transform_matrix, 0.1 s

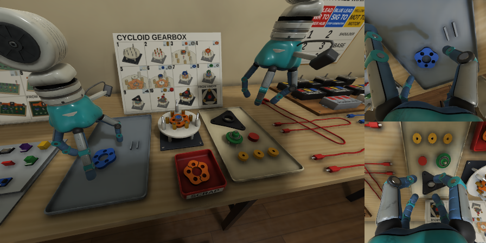R 418 -274 138, 0 0 -100, 71 70 0, 48, tips 0 -31 123, 31 0 123, 0 31 123, -30 0 123. L 396 158 55, 0 0 -100, 27 -96 0, 82, tips 0 51 123, 96 0 109, 0 -45 123, -93 0 111. Base. Head -10 38. Camera 162 -15 285, 77 -14 -62, -18 -98 0
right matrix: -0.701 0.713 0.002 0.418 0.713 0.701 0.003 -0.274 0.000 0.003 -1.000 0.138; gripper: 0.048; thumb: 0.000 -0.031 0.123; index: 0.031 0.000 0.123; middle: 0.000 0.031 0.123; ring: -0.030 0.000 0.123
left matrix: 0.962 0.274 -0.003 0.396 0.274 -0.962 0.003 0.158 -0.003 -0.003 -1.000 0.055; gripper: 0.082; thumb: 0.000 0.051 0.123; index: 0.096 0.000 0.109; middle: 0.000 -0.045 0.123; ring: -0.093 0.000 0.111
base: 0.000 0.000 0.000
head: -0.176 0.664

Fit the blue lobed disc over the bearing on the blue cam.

right matrix: -0.701 0.713 0.002 0.419 0.713 0.701 0.003 -0.274 0.000 0.003 -1.000 0.138; ring: -0.031 0.000 0.123
left matrix: 0.931 0.365 -0.004 0.393 0.365 -0.931 0.002 0.159 -0.003 -0.004 -1.000 0.049; gripper: 0.072; thumb: 0.000 0.043 0.123; middle: 0.000 -0.040 0.123; ring: -0.095 0.000 0.109
